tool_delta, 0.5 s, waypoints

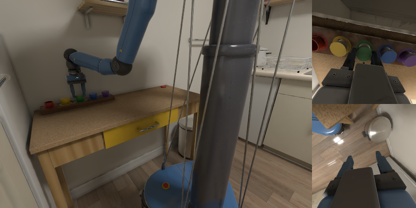R 406 258 1104, -3 99 10, -30 -10 95, 70. L -468 251 842, -6 100 6, 81 2 58, 47. Base. Camera 1078, -1 36 93, 100 2 0

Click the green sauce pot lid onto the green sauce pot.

R501501500500500500500 L499501510498500500494 B500500500
